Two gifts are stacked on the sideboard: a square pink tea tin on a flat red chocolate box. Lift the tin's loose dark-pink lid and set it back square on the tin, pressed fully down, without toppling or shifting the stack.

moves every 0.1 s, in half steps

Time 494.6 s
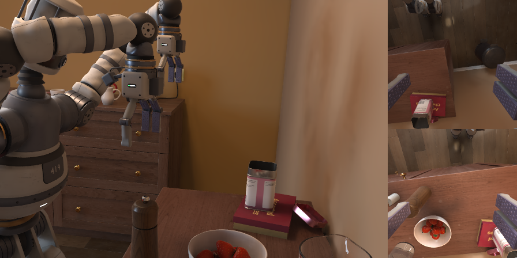C513 R472556454500600500528500596120e414511422 L482538548500600500527500596120e443509595

hold
R502508500 L502506500
R504522498500500502500e499500508 L506520499502500502500e518522502
R506538499502500504500e499506510 L508536497502500504500e538548503
R504550498e501518508 L514560497501500508500e554574505
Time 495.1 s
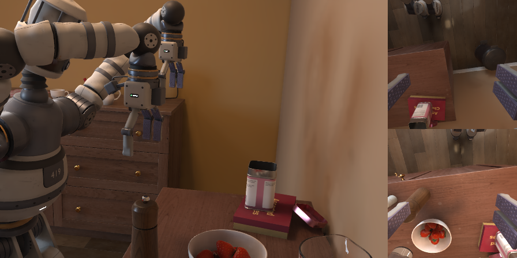C513 R473562454498600501528500596120e415511423 L483543548498600501527500596120e447513596

R502550500e495524506 L525584494503500512500e556582499
R498554502500500500500e505544490 L533610491504500518500e559584491
R498550502e516564473 L533610491504500518500e551578486
R500542500e521574466 L527594492505500514500e541572489
R498538500e521572468 L517582493503500510500e533566491
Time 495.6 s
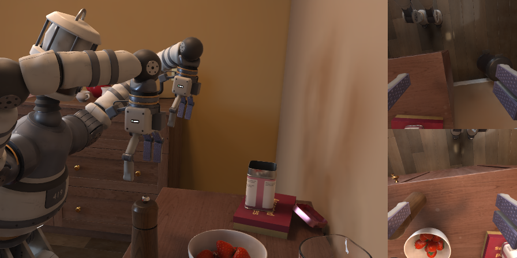C513 R473575454498600501528500596120e417524419 L490569546485599505527500596120e460533594

R496538500e518568473 L514576495503500510500e529562492
R498538500500500500500e518564479 L512570497503500508500e525558492
R500540500e515562483 L512568497503500508500e523558492
R498540500e515560485 L510566497501500508500e521556494
R498538500498500500500e513558487 L508564497501500508500e519554494
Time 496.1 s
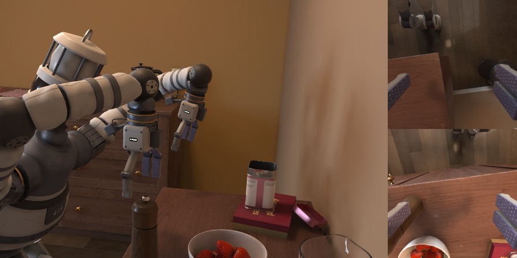C513 R473585454499600501528500596120e421540414 L493586545477597507527500596120e466548592

R500540500e513558487 L508562497501500506500e516554495
R500542502500500498500e513556487 L508562497501500506500e516554495
R498542502e511554489 L508560499501500506500e514552495
R498542500e509554491 L506558499501500506500e514552495
R498534500e510550495 L504546498502500504500e512548495
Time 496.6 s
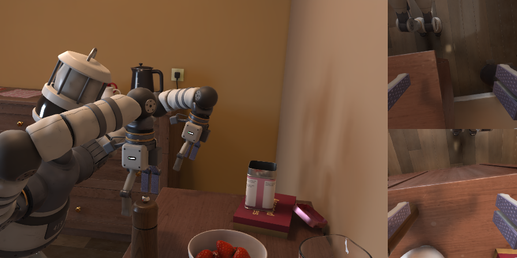C513 R473595454500600500528500596120e424554411 L495601544472596508528500596120e470562591

R500524500500500500500e508540497 L504534498e508538495
R500510500e504520498
hold
hold
R500504500
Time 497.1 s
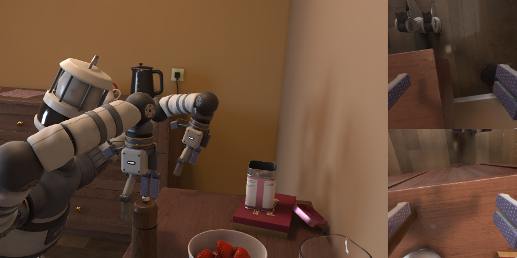C513 R472597454500600500528500596120e425559410 L496604544471595508528500596120e471566590

hold
hold
L506500499498494498500
L514496497495488494500
L524490496491478489500e499510512
L531486495487472485500e499510514
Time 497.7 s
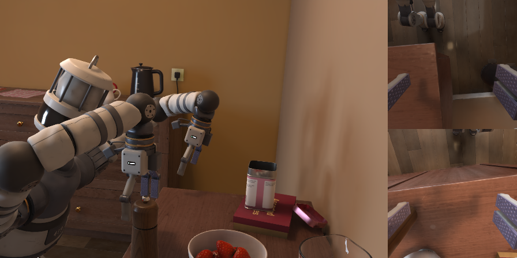C513 R472597454500600500528500596120e425559410 L498603544475597503520502598120e471567591

L537486493485466485500e497508516
L539484493485464485500e495506516
L541484491483464486500
L541486491483464488500
L541486491483466488500e501516512
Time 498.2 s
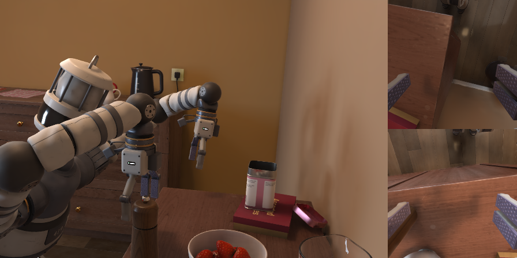C513 R472597454500600500528500596120e425559410 L508599542488598484490515598120e470568594

L541486489483466490493e509526511
L543486490481464490500e509524511
L543486490481464492486e505520510
L543486490480464494500e505516506
L545486488478464496479e503514506
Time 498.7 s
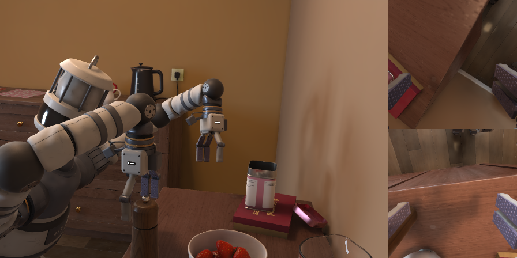C513 R472597454500600500528500596120e425559410 L519595539502594467462531587111e472573596

L545488488478466496500e505516506
L543488488478466498493e505520506
L543488488478466500500
L545490488478466500500
L545490486478466502500
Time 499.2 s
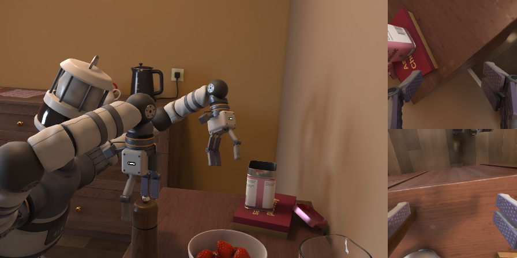C513 R472597454500600500528500596120e425559410 L530592536515587452439546565092e473576597

L545492486476466504500
L546492484476468504500
L546492484476468504500
L546494484475468506500
L544496484475468508500
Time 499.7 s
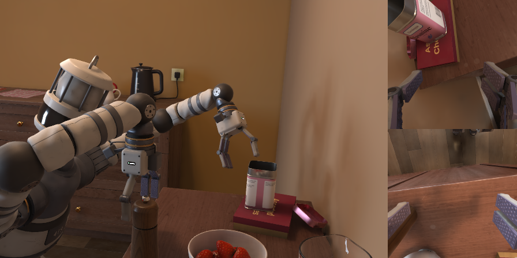C513 R472597454500600500528500596120e425559410 L541590532526577441423553535092e475578596

L544498484473470510500
L544498482473470512500
L544498482473470512500
L544500480473472514500e513516489
L542502480473472514500e515516489
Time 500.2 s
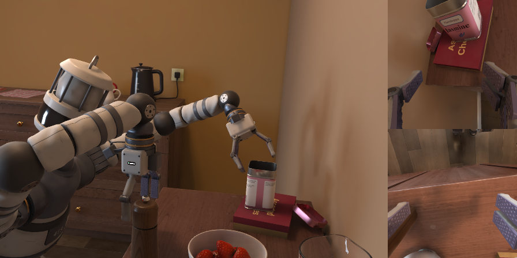C513 R472597454500600500528500596120e425559410 L552590528535565433412548501092e477580594

L542502480473474516500e513514487
L540502477475474516500e511510485
L540506477474474518500
L538508475474474518500
L536508477472476520500
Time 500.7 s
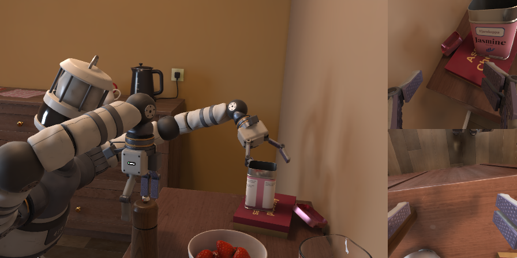C513 R472597454500600500528500596120e425559410 L563591522541556428409531472092e481583589

L534508475474476520500
L534512473474478522500
L532512473474478522500
L532514473474478524500
L529514470476478524500
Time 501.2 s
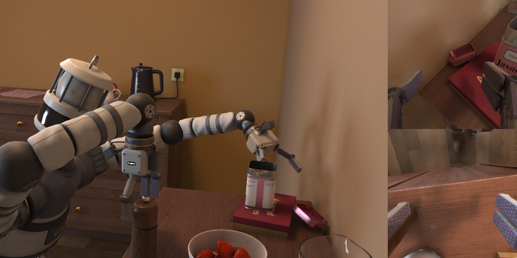C513 R472597454500600500528500596120e425559410 L571593515545547424413504450092e484585583

L527516470478480526500
L525516470476480526500
L523518468478482526500
L519518469480482526500
L515514471482484525500
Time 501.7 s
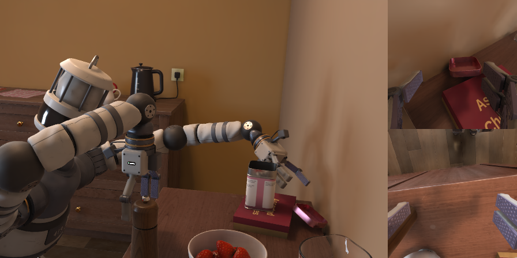C513 R472597454500600500528500596120e425559410 L577598508547543423425473439092e488588574

L510512479486488519500
L507508487491492511500
hold
L500500498
hold
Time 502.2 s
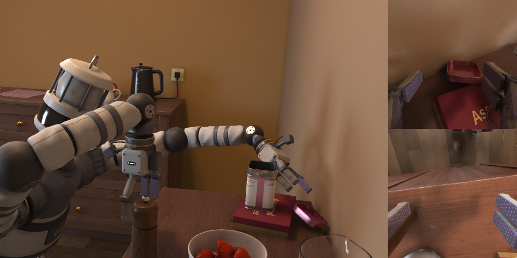C513 R472597454500600500528500596120e425559410 L578599504548542423432462437092e488588572

hold
hold
L505502492502498500500
L508502483504496500500
L510504473
L511506469
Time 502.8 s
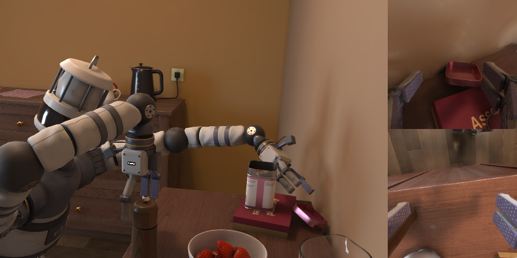C513 R472597454500600500528500596120e425559410 L580600502549544425433463435092e489588568

L509508465
L505508462500498498500
L503508462
L503506466498500498500
L503508470
